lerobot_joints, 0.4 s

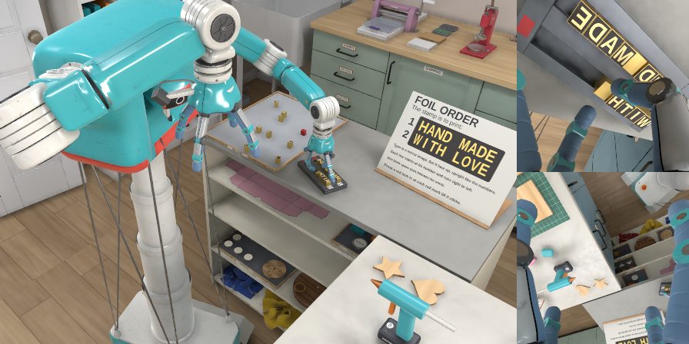R joints 98 78 -62 108 -63 107 147, 381 -300 524, 0 0 -100, 0 100 0, 126, tips 0 -73 123, 72 0 123, 0 72 123, -72 0 123. L joints 31 47 -47 89 -125 81 82, 429 324 52, 0 0 -100, 72 69 0, 23, tips 0 19 123, 93 0 111, 0 -18 123, -93 0 112. Torso joints 649. Base. Camera 699 -923 990, -29 74 -61, 93 36 1
{"right_j1.pos": 97.6, "right_j2.pos": 78.2, "right_j3.pos": -62.2, "right_j4.pos": 108.2, "right_j5.pos": -63.0, "right_j6.pos": 107.0, "right_j7.pos": 147.3, "right_grip.pos": 100, "right_thumb_x.pos": 0.0, "right_thumb_y.pos": -72.6, "right_thumb_z.pos": 123.2, "right_index_x.pos": 72.4, "right_index_y.pos": 0.0, "right_index_z.pos": 123.3, "right_middle_x.pos": 0.0, "right_middle_y.pos": 72.4, "right_middle_z.pos": 123.3, "right_ring_x.pos": -72.4, "right_ring_y.pos": 0.0, "right_ring_z.pos": 123.3, "left_j1.pos": 30.6, "left_j2.pos": 46.7, "left_j3.pos": -46.8, "left_j4.pos": 89.2, "left_j5.pos": -125.0, "left_j6.pos": 80.7, "left_j7.pos": 81.9, "left_grip.pos": 19, "left_thumb_x.pos": 0.0, "left_thumb_y.pos": 18.6, "left_thumb_z.pos": 122.9, "left_index_x.pos": 92.9, "left_index_y.pos": 0.0, "left_index_z.pos": 111.4, "left_middle_x.pos": 0.0, "left_middle_y.pos": -18.3, "left_middle_z.pos": 123.1, "left_ring_x.pos": -92.9, "left_ring_y.pos": 0.0, "left_ring_z.pos": 111.5, "t1.pos": 649.2, "forward.pos": 0.0, "left.pos": 0.0, "turn_left.pos": 0.0}

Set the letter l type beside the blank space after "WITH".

{"right_j1.pos": 97.6, "right_j2.pos": 78.2, "right_j3.pos": -62.2, "right_j4.pos": 108.1, "right_j5.pos": -63.0, "right_j6.pos": 107.0, "right_j7.pos": 147.2, "right_grip.pos": 100, "right_thumb_x.pos": 0.0, "right_thumb_y.pos": -72.5, "right_thumb_z.pos": 123.2, "right_index_x.pos": 72.3, "right_index_y.pos": 0.0, "right_index_z.pos": 123.3, "right_middle_x.pos": 0.0, "right_middle_y.pos": 72.3, "right_middle_z.pos": 123.3, "right_ring_x.pos": -72.3, "right_ring_y.pos": 0.0, "right_ring_z.pos": 123.3, "left_j1.pos": 29.7, "left_j2.pos": 53.6, "left_j3.pos": -49.9, "left_j4.pos": 98.7, "left_j5.pos": -121.9, "left_j6.pos": 79.4, "left_j7.pos": 61.9, "left_grip.pos": 20, "left_thumb_x.pos": 0.0, "left_thumb_y.pos": 19.7, "left_thumb_z.pos": 122.9, "left_index_x.pos": 96.2, "left_index_y.pos": 0.0, "left_index_z.pos": 108.3, "left_middle_x.pos": 0.0, "left_middle_y.pos": -19.6, "left_middle_z.pos": 123.1, "left_ring_x.pos": -95.3, "left_ring_y.pos": 0.0, "left_ring_z.pos": 109.0, "t1.pos": 649.2, "forward.pos": 0.0, "left.pos": 0.1, "turn_left.pos": 0.0}
